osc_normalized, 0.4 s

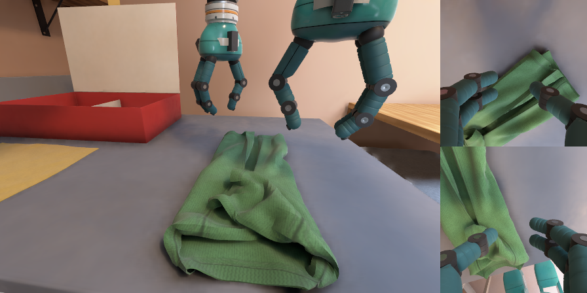R 435 -74 907, -1 0 -100, -30 -95 0, 38, tips 0 -28 145, 12 27 147, -12 27 147. L 604 68 894, 2 1 -100, 67 -74 1, 38, tips 0 28 145, 12 -27 147, -12 -27 147. Base. Head 8 22. Camera 190 13 966, 92 13 -37, 14 -99 0

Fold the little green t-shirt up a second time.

[0.285, -0.019, -0.008, -0.005, 0.007, -0.449, 0.41, 0.000, 0.000, 0.000, 0.000, 0.000, 0.000, 0.000, 0.000, 0.000, 0.060, -0.004, -0.016, -0.004, 0.019, 0.288, 0.40, 0.000, 0.000, 0.000, 0.000, 0.000, 0.000, 0.000, 0.000, 0.000, 0.000, 0.000, 0.000, 0.000, 0.000]
